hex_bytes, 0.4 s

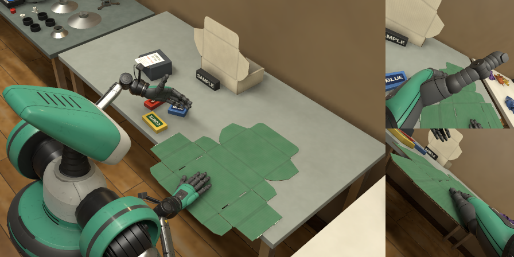R -3 1338 1069, 25 90 36, 50 -44 74, 29, tips 56 104 74, 26 143 98, 4 154 102, -17 145 97, -40 122 87. L -50 1134 1341, 59 32 -75, -74 -16 -65, 79, tips 123 -15 39, 21 -108 123, 4 -109 125, -13 -110 121, -29 -106 101. Base. Camera 2066, 1 68 73, 100 -1 0

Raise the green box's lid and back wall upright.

8018078037EE7F5815B4C8008008008128087E58008008008008008008008008008316BA7F2878A7B54D2CC800800800800800800800800800800800800800800800800800800
